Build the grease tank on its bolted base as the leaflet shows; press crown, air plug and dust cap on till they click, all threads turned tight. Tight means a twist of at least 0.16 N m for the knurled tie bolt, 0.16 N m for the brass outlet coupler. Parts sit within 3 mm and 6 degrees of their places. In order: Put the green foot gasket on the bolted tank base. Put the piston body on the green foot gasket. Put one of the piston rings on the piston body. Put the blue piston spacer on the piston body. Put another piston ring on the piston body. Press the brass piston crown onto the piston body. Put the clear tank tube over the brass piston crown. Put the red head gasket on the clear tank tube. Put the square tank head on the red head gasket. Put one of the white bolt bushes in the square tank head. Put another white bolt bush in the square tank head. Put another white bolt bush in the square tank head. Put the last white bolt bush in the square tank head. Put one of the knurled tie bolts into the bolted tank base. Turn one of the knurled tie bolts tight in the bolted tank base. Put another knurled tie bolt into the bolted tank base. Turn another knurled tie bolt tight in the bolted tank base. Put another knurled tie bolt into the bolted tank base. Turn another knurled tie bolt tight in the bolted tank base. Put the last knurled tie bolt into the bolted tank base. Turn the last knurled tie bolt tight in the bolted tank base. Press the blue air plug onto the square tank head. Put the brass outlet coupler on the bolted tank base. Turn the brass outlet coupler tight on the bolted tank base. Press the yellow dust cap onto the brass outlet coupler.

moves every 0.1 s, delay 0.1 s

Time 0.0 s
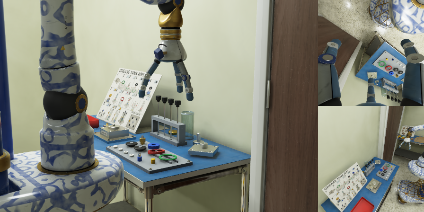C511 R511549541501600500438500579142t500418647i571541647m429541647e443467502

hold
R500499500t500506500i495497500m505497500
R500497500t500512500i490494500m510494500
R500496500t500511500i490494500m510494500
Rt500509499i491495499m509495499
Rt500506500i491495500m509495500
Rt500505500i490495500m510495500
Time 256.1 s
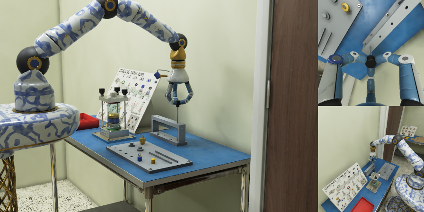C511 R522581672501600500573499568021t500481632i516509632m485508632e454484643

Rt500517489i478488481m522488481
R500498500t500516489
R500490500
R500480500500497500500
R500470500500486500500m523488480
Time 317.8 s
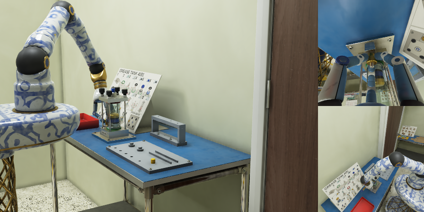C511 R443607714521593468593472478019t500485644i516509646m485511648e402489688

R501501500510551481500
R502501500511551481500t500506499i481492490m516485489
R502501499511551481500
R502501499510548482500
R501502500506529488500i479493488m514485490
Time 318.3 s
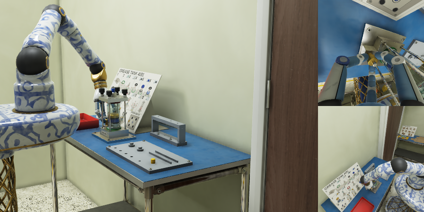C511 R443607714520593468520465409019t500485645i517509647m486511646e392493690

R501502500502510495500
Rt500508497i479494489m513485491
hold
Rt500506498i484494492m511490494
R501501499t500502499i494498497m504496498
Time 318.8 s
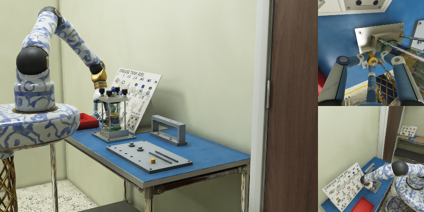C511 R443607714521593469492469405020t500484645i517509648m486511646e389494691

R501500499t500499500i501500500m500500501
R501499499499499500500t500499500m499500500
R500499499498496501500t500498500i502501500m499501500
R500499500497487504500t500498500m499501499
R500498500495477508500t500496500i503502500m497502500
R500498499492464512500m497502500
R500500499490454516500t500498500m498501500
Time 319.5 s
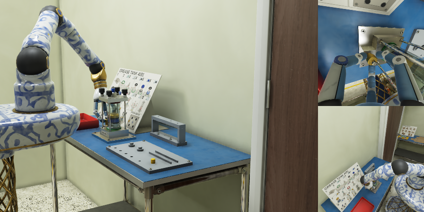C511 R443606714521592468514465407027t500480645i520511648m483513646e391493691

R500500499489451518500t500499500i501501499m499500500
R500500500489450518500t500498501m499499500
R499500500489449518500m498499500
R499500500488449518500
R500500499488449518500i499500500
